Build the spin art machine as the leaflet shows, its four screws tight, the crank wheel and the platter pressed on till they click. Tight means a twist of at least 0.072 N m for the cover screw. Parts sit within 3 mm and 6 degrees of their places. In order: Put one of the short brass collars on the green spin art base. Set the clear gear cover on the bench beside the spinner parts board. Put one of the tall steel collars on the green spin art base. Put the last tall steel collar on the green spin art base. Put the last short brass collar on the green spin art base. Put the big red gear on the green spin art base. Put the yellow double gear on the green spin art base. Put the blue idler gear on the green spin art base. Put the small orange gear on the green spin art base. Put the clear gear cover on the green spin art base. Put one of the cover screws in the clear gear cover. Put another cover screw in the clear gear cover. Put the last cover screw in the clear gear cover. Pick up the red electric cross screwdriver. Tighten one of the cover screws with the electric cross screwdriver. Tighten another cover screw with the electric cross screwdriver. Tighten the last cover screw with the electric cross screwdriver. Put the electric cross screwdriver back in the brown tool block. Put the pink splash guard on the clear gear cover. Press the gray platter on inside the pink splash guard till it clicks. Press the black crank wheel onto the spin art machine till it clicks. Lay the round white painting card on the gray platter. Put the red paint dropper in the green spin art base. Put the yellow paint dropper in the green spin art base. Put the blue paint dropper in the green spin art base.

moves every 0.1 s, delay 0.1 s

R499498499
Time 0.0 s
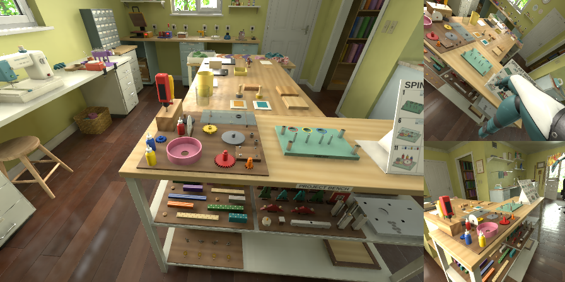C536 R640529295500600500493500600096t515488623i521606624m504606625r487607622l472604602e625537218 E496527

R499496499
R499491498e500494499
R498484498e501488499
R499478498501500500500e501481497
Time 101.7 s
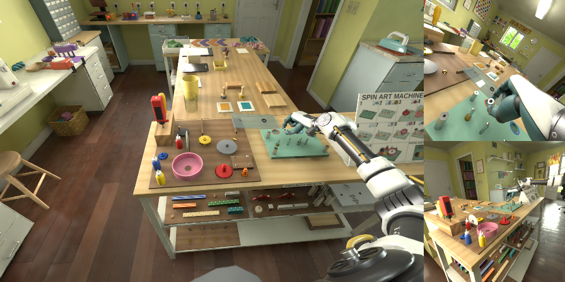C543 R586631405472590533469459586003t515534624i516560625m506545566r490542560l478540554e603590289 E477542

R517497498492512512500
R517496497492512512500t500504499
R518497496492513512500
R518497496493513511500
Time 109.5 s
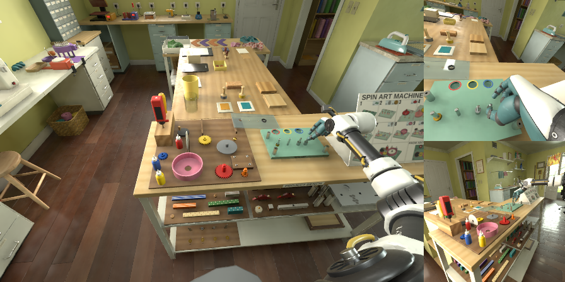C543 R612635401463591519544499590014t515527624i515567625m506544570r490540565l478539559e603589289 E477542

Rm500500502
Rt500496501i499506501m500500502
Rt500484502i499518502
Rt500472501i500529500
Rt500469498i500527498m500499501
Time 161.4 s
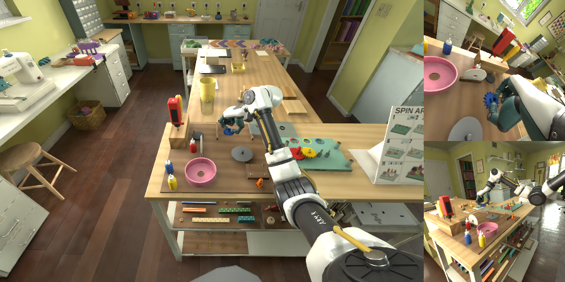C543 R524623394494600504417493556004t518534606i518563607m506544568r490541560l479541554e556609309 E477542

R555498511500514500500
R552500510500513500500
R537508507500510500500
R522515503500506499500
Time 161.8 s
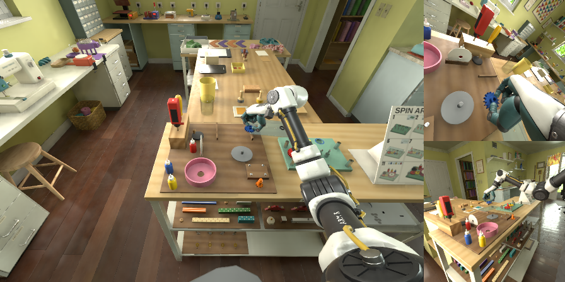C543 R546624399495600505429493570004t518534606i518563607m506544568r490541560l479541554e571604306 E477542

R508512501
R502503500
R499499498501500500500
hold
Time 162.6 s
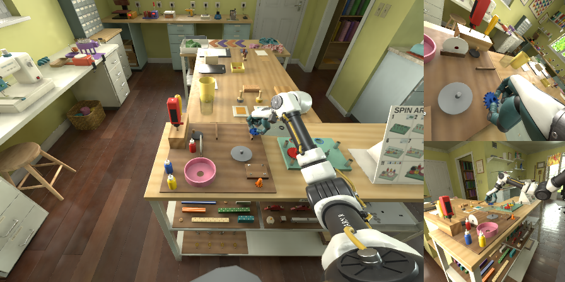C543 R550629399495600505432493573004t518534606i518563607m506544568r490541560l479541554e575604304 E477542

B470485480
B466483477
B467484478
B472487481
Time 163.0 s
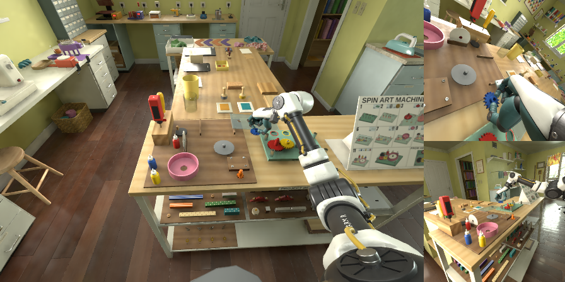C543 R550628399495600506432492573004t518534606i518563607m506544568r490541560l479541554e573604306 E477542

B482492488
hold
hold
hold
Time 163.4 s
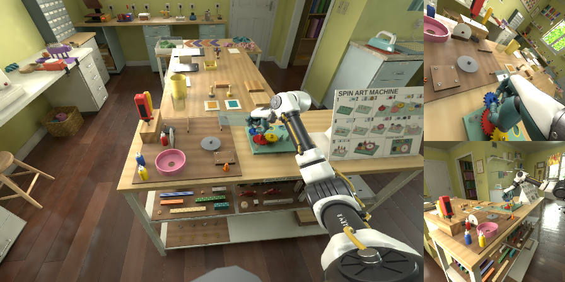C543 R548628400495600506432492573004t518534606i518563607m506544568r490541560l479541554e573605306 E477542

hold
hold
hold
hold
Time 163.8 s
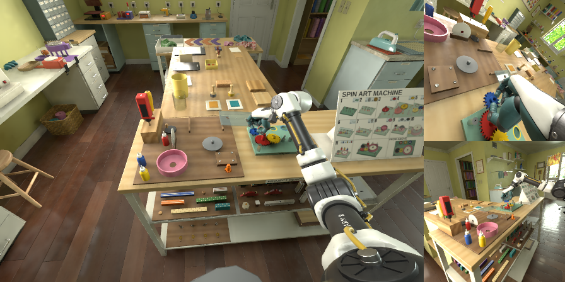C543 R550629399495600505432493573004t518534606i518563607m506544568r490541560l479541554e575604304 E477542

hold
hold
hold
R518499503500507500500
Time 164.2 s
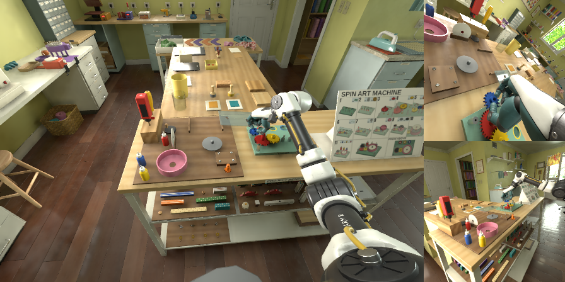C543 R550628400495600505432493573004t518534606i518563607m506544568r490541560l479541554e575604304 E477542

R537500507500515500500
R547501509500519500500
R545501509500518500500
R545501509500518500500
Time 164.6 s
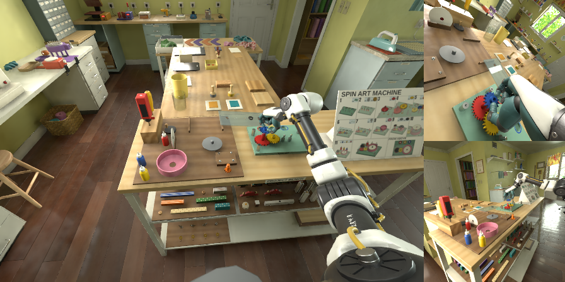C543 R564629403496600506448493585004t518534606i518563607m506544568r490541560l479541554e580602303 E477542

R544501509501518500500
R541502509501518499500
R537504508500516499500
R522510504500510500500
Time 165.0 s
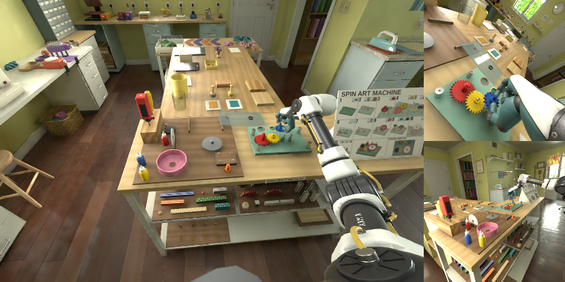C543 R582631407498600507471493595004t518534606i518563607m506544568r490541560l479541554e584599302 E477542

R508515500
R500512498
hold
hold
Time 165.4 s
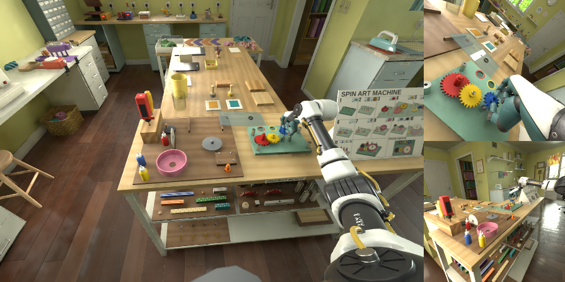C543 R586636408498600507477493597004t518534606i518563607m506544568r490541560l479541554e583599303 E477542

hold
hold
R502499497499500498500
R504500495498500498500
R502499496498500499500
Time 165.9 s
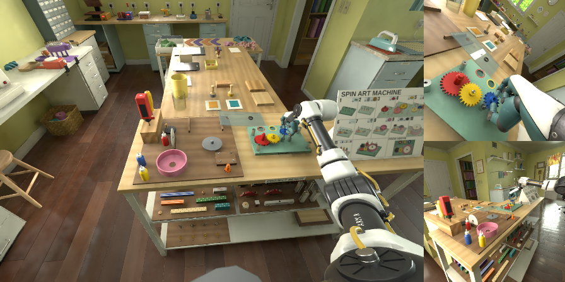C543 R587637407499600506476494597004t518534606i518563607m506544568r490541560l479541554e583599303 E477542

hold
R499498498
hold
hold
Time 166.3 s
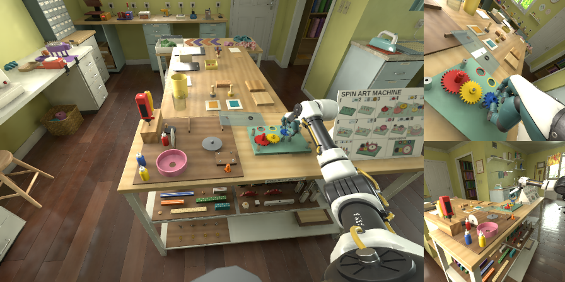C543 R588637407500600504476496597004t518534606i518563607m506544568r490541560l479541554e583599303 E477542

hold
R499502498
R499507498
R499508498
R500506498
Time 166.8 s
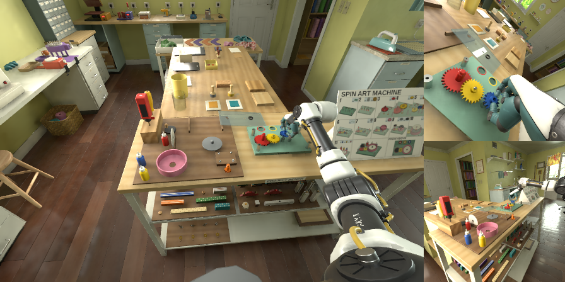C543 R588639407500600504476496597004t518534606i518563607m506544568r490541560l479541554e583600303 E477542

hold
R499500498
hold
hold
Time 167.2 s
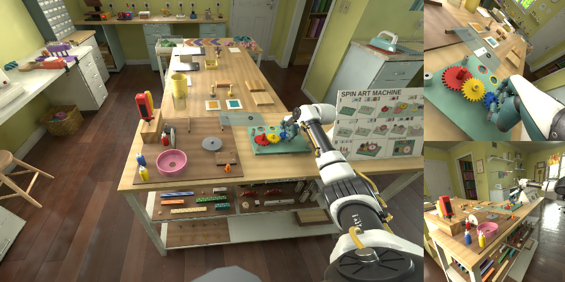C543 R588641407500600504476496597004t518534606i518563607m506544568r490541560l479541554e583600302 E477542

hold
R499502499500497500500
R499507499500494500500
R499509499
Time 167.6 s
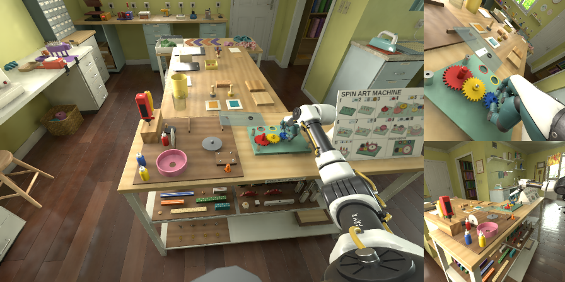C543 R588642407500600504474496596004t518534606i518563607m506544568r490541560l479541554e582600303 E477542

R499507498500498500500
R499503498
hold
hold
Rt500501500i500499500
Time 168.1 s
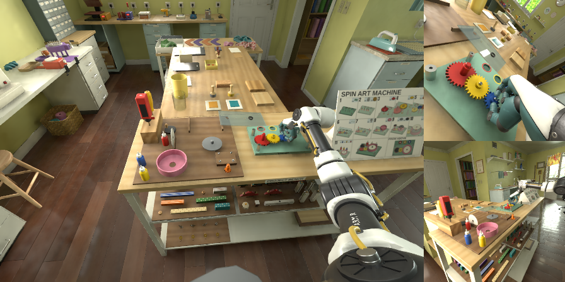C543 R588645407499600504471496596004t518534606i518563607m506544568r490541560l479541554e581600304 E477542

Rt500499500i500499500
Rt500497501i500502500
Rt500496501i499505500
Rt499492501i499507500m500500502r500500501l500499501
Rt499492501i499507500m500500504r500500502
Rt499491502i499505501m500499505l500500503
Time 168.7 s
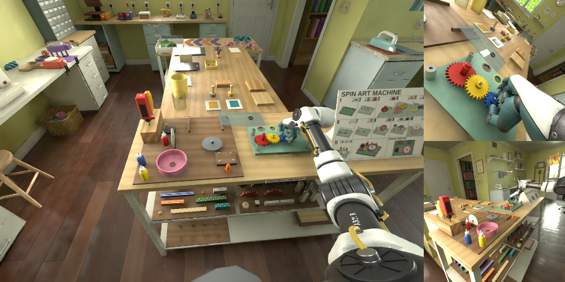C543 R588645407499600504471496596012t517529606i517568607m506544569r490541561l479540555e581600304 E477542

Rt500494501r500500502
Rt500495500m500500502r500500502l500500502
Rt500501500i500499500r500499503l500499502
Rt500507499i501495499m500500499r500499501l500499501
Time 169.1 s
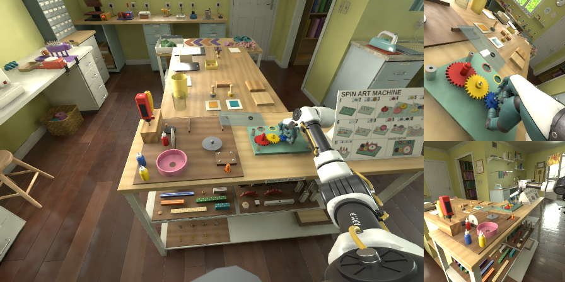C543 R588645407499600504471496596020t517522606i517571608m506543573r490541564l478540558e581600304 E477542

Rt501512497i502491496m500500497r500500498l501500498
Rt501513496i502489495
Rt501508498i501493498m500500497r500500497
Rt499492502i498507504m500500502r500499503l500500502
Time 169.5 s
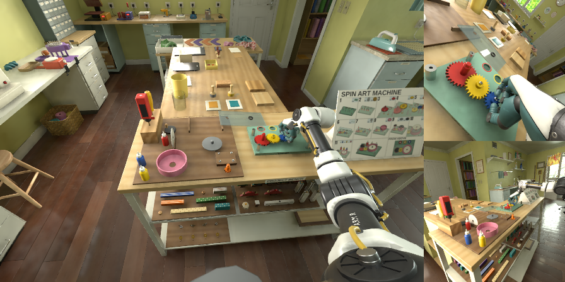C543 R588645407499600504471496596005t518533604i518563604m506543571r490541563l479540557e581600303 E477542

Rt499489503i498508504m500499503r500499503l500500502
Rr500500502
R500497498m500501502r500500501l500500501
R500483499
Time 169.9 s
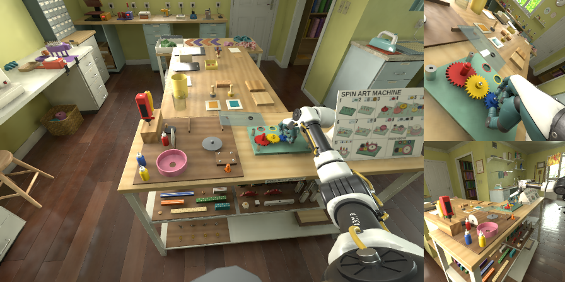C543 R588645407499600504471496596017t517524606i517570608m506543573r490540565l479540558e581600304 E477542

R500468499i500501500m500501501
R499471499t500501500i500499500
Ri500499499
R499496498t500502499
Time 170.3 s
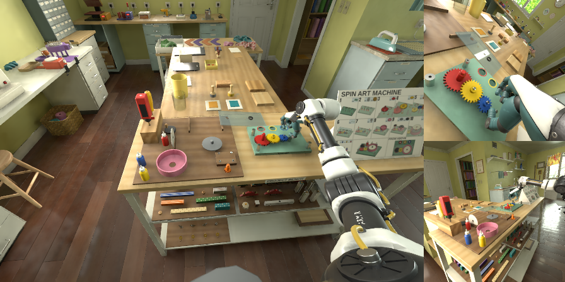C543 R588636407499600504471496596019t517523607i517570608m506544574r490540566l479540559e583598304 E477542

hold
Rt500501500i500499500
Rt500500501i500500502
Rt501495508i500507510m499500509
Rt501483516i501521516m499510531
Rt500472516i504530514m499540547
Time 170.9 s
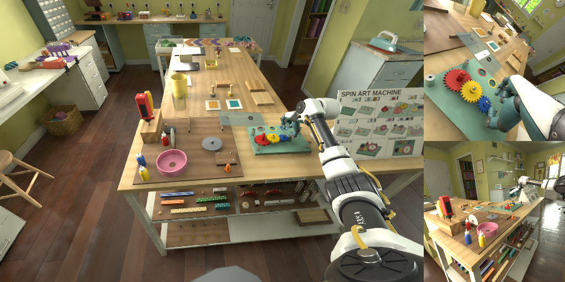C543 R588636407499600504471496596019t517523609i517572612m506543577r490540566l479540559e584598304 E477542

Rt500470508i506524506m501553539
Rt499481501i504511500m501548518
Rt498491499i503505499m501527502
Ri502503499m500512499
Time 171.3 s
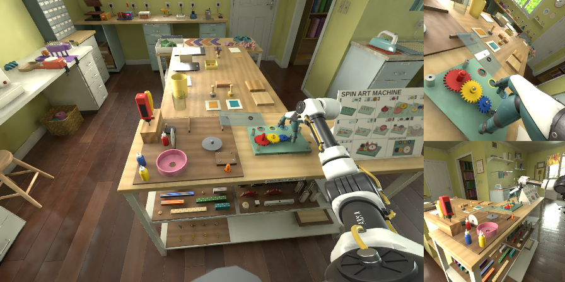C543 R588636407499600504471496596093t517491624i522603625m506594627r490540566l479540559e584598304 E477542

Rm500505499
R497491497500499500500t499512501i501487501m500489500
R492478494500497500500t499511501i500485501m500489500
R484473489500494500500t500514500i500487500m500489499
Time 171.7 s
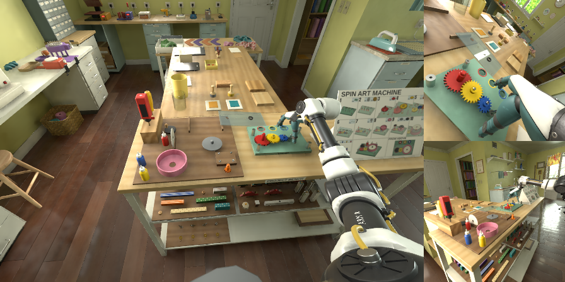C543 R587635407499600504470496595096t515491624i524602625m506603626r490540566l479540559e584598303 E477542

R474482482500488499500t500511500i500489500m500489500
R466494478499483499500t500512500i500488500m500488500
R462498476499482500500t500514500i500488500m500488500
R461498476499482500500t500512500i500488500m500488500
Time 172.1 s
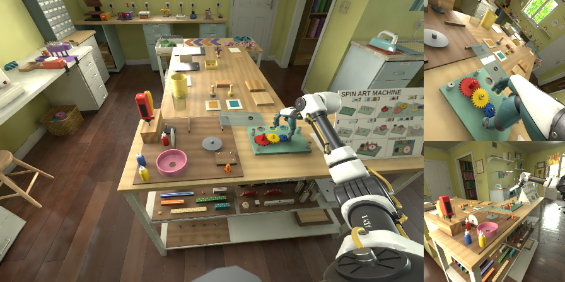C543 R578629401500600504456497590061t515508624i524583626m506586625r490540566l479540559e588598300 E477542

R461499476499481500500t500510500i500493500m500488500
R461499476499481500500t500508500i500495500m500493500
R462498476499482500500t500502500i500497500m500495500
R461498476499482500500t500503500m500497500
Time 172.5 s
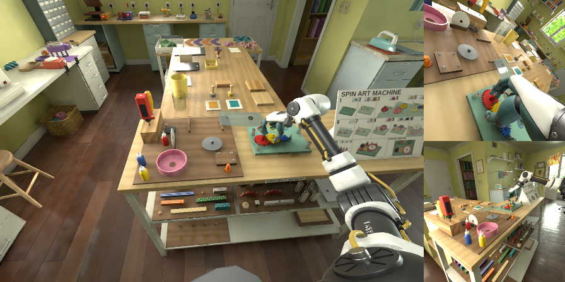C543 R562629391500600503434498575035t515522624i524572626m506572625r490540566l479540559e589600297 E477542

R461499476499482500500t500505499i500496499m500496499
R461499476499482500500t500502500i500499500m500499500
R461498476499482500500
R461498476500482500500
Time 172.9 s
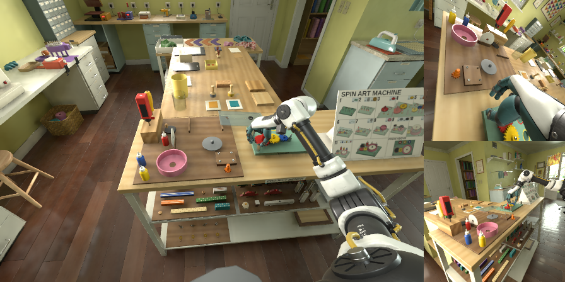C543 R546629382500600502417499555027t515526624i524568625m506569625r490540566l479540559e586604296 E477542

R461498476500481500500t500499500
R462498477499482500500
R462498477499482500500
R466502479499484500500
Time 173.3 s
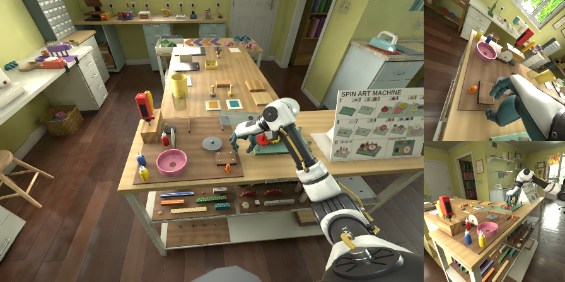C543 R530629372500600501405499532030t515524624i524569626m506569625r490540566l479540559e576611297 E477542

R475509484499488499500
R484514490499493500500
R493517495500497500500
R499515498
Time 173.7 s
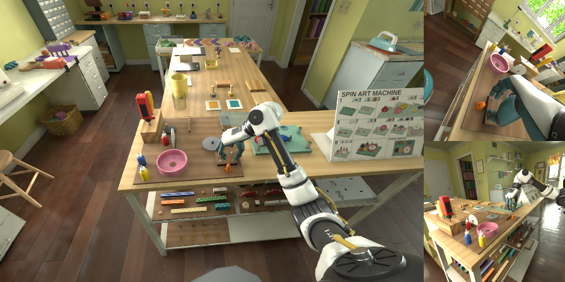C543 R519632366500600500401500514030t515524624i524569626m506569625r490540566l479540559e566617297 E477542

R500508499
hold
hold
hold
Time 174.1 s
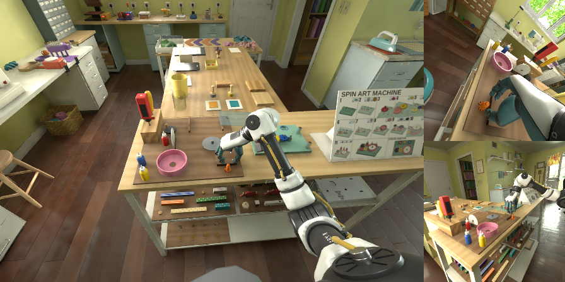C543 R519637366500600500401500513030t515524624i524569626m506569625r490540566l479540559e565618295 E477542

hold
R500509498
R500519498
R500522498
R499516498
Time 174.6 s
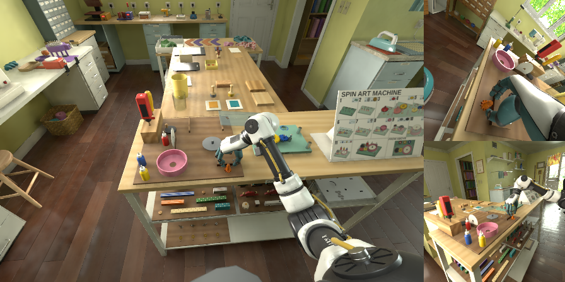C543 R519642366500600500401500513030t515524624i524569626m506569625r490540566l479540559e564619294 E477542

R499508499
hold
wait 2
Rt500505500i500495500m500495500
hold
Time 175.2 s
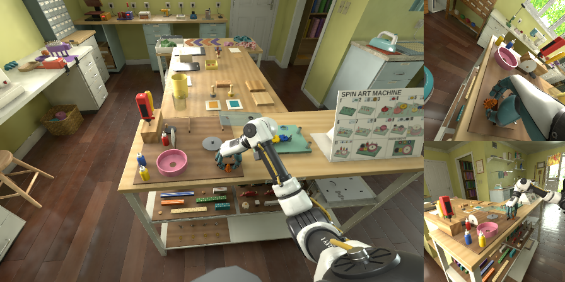C543 R519646366500600500401500513030t515524624i524569626m506569625r490540566l479540559e563621292 E477542

Ri500494500m500495500
Rt500504500i500494500m500495500
Rt500504500i500494500m500495500
Rt500504500i500494500m500495500
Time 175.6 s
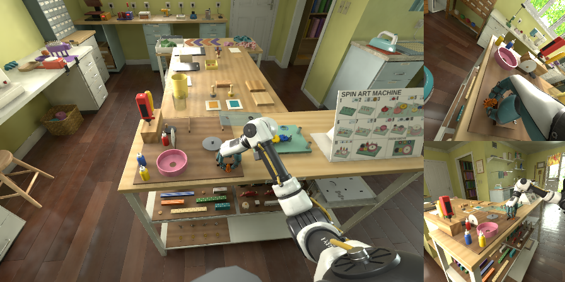C543 R519646366500600500401500513018t515530624i524562626m506563625r490540566l479540559e563621292 E477542

Rt500504500i500494500m500495500
Rt500499500i500497500m500495500
Rt500499500i499499499m500495500
Rt500504499i499496499m500499499
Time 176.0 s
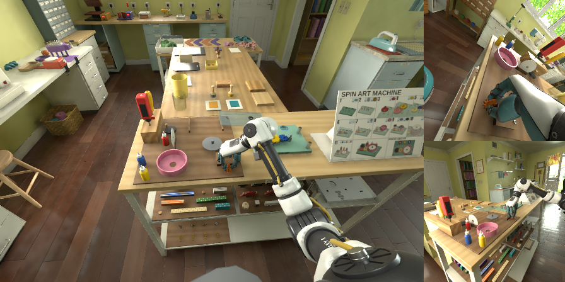C543 R519646366500600500401500513010t515532625i524557626m506557626r490540566l479540559e563621293 E477542

Rt501511497i499494498m500499498r500500499l500500499
Rt501514496i499493498m500498498r500500497l500500497
Rm500496498
R499497498r500500497l501501498
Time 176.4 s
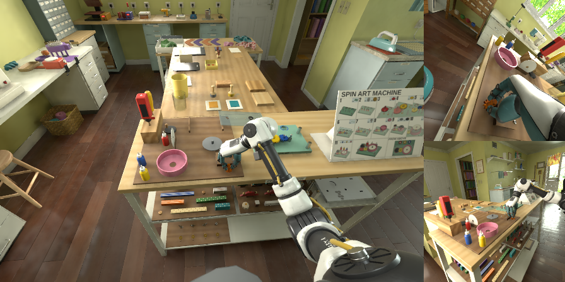C543 R519646366500600500401500513007t515534624i524556626m506556625r490540564l479540558e563621293 E477542

R499492498i498493498m500495498r500500497l501501498
R501486500500501500500l501501498
R509480505500505500500r500500497l500500498
R518478510500509500500l500500498
